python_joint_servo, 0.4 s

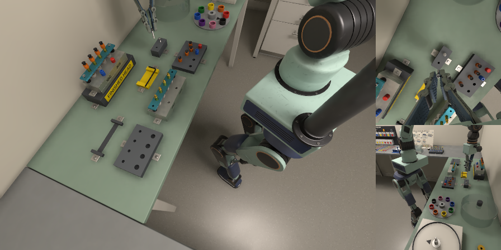R joints 22 44 58 94 -41 65 -115, 528 159 996, 1 1 -100, -30 -95 -1, 8. Torso joints 376. Camera -26 465 1430, 35 -27 -90, -68 -73 -5
arm.servo_j([0.376, 0.772, 1.021, 1.637, -0.712, 1.138, -2.008])
arm.gripper.move(0.008)
torso.move(0.376)

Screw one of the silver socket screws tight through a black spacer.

arm.servo_j([0.348, 0.707, 1.139, 1.778, -0.714, 1.130, -2.042])
arm.gripper.move(0.000)
